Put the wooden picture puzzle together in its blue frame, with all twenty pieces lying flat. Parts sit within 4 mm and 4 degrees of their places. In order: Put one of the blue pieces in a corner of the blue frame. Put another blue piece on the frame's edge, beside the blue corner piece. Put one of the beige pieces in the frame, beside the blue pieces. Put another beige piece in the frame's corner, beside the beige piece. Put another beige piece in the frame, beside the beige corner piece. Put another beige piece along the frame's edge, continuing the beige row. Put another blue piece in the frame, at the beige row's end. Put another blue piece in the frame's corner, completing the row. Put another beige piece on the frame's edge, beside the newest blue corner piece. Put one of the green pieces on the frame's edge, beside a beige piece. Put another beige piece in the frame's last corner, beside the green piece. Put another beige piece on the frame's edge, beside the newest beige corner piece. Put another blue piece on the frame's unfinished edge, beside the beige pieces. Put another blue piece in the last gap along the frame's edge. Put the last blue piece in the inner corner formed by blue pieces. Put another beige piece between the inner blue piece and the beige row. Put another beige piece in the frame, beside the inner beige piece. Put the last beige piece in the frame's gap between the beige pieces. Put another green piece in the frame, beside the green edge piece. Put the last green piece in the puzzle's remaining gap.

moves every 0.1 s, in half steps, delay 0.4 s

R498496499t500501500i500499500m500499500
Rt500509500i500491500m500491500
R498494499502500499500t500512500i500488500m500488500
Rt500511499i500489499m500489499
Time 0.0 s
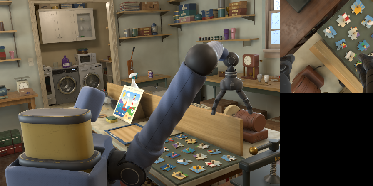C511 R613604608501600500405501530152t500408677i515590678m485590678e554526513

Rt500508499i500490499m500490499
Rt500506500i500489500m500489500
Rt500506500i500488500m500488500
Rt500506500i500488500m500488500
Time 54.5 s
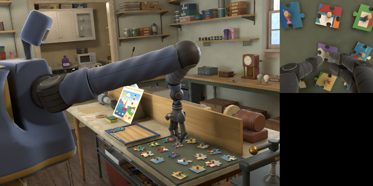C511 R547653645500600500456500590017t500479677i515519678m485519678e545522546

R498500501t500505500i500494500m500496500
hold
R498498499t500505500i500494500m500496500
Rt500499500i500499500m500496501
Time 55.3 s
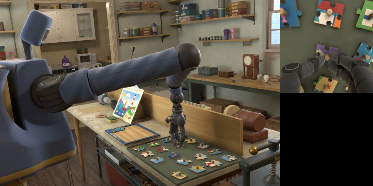C511 R547657645500600501457499590008t500484677i515514679m485515678e545525546

Rt500504499i500496499m500499499
Rt500506498i500494498m500498498
R498496501
R498490501
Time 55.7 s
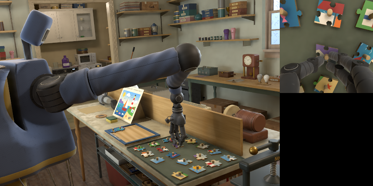C511 R547657645500600501457499590007t500483676i515515679m485509678e545525546

R496482501e498490501
R496476501
R498472501
R498474499
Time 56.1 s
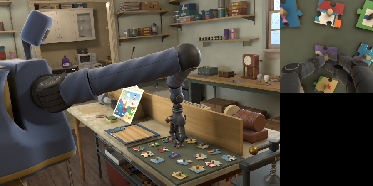C511 R548657645500600501457499590002t500486676i515512678m485507677e545525546

R496480499
R496486501
R498490501
hold
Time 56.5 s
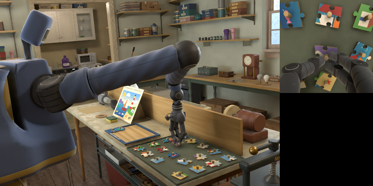C511 R548652645500600501457499590002t500486676i515512678m485507677e545522546

hold
hold
R493478506
R485458515
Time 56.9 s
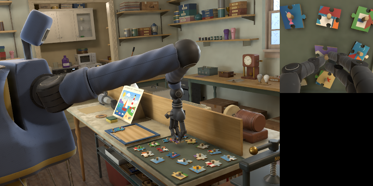C511 R547650645500600501457499590002t500486676i515512678m485507677e544521545

R470444534e491470527
R451440554e489466549
R436444575e488474568
R426456588e485478585
R419474594e484488596
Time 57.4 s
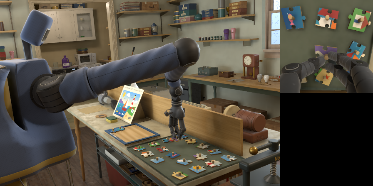C511 R546646647500600501457499590002t500486676i515512678m485507677e544519545

R416482599e481496601
R414492600e478504604
R414496600e474506603
R416498597e471510602
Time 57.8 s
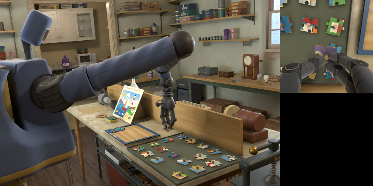C511 R534635662500600501457499590002t500486676i515512678m485507677e541511560

R416498597502500499500e467510601
R416500599e459508603
R418500599
R418502597
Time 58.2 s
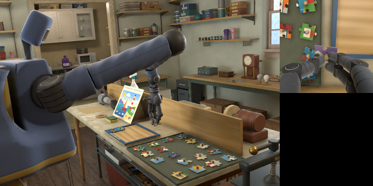C511 R516633684500600500457500590002t500486676i515512678m485507677e535510583

R418508597e447520598
R418518597e441522598
R419526594e440532594
R425534586e441536586
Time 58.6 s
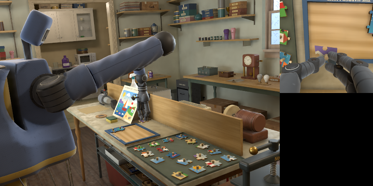C511 R498633706500600501457499590002t500486676i515512678m485507677e526511607

R434542575
R450548558504500499500
R466548541
R481538522
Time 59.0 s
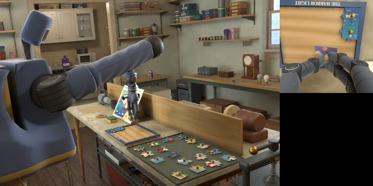C511 R480637728500600500457499590002t500486676i515512678m485507677e512516629

R490528509
R498516501
hold
hold
